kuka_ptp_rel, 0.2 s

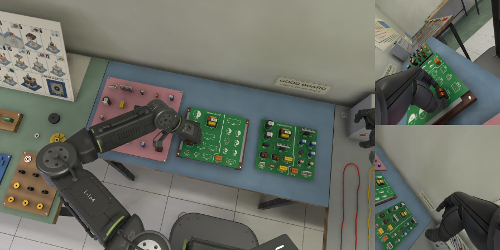R joints 153 59 -121 121 103 -69 44, 440 -200 356, 0 0 -100, 97 26 0, 29, tips 13 10 104, 12 68 105, 6 37 63, -8 34 56, -18 32 50. L joints 78 66 -96 112 108 -52 -55, 418 195 40, 0 2 -100, -2 100 2, 12, tips 13 -21 104, 13 -55 105, 6 -38 53, -8 -36 47, -19 -35 42. Torso joints 668. Base. Camera 152 145 1009, 31 7 -95, 22 -98 0

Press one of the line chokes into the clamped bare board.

R: PTP_REL {A1 0.17, A2 0.17, A3 0.03, A4 0.24, A5 -0.01, A6 -0.10, A7 0.10}
L: PTP_REL {A1 1.08, A2 0.76, A3 0.85, A4 0.93, A5 0.53, A6 -1.40, A7 0.77}
L: GRIP(13.8)
L: SET_thumb({thumb_x -0.1, thumb_y 1.8, thumb_z 0.3})
L: SET_index({index_x -0.5, index_y -2.6, index_z 0.3})
